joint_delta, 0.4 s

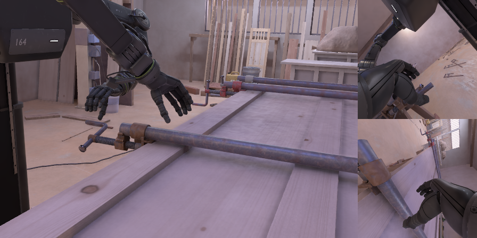R joints 107 18 -131 106 33 -18 36, 512 36 925, 50 0 -87, 0 100 0, 72, tips 13 -3 104, 18 81 105, 3 81 105, -10 82 102, -24 83 89. L joints 46 82 -103 134 160 -25 -129, 210 120 879, 0 -58 -82, 0 82 -58, 52, tips 12 -7 105, 18 -72 106, 3 -72 105, -10 -72 102, -23 -74 91. Torso joints 735. Camera 873 -765 1137, -39 89 -24, 91 41 3

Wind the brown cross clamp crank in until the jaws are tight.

R488507506507488489501497t500502500i500496500m500498500r500499500l500501500 L473483512494503515485499t500499500i500500500m500502500r500502500l500503500
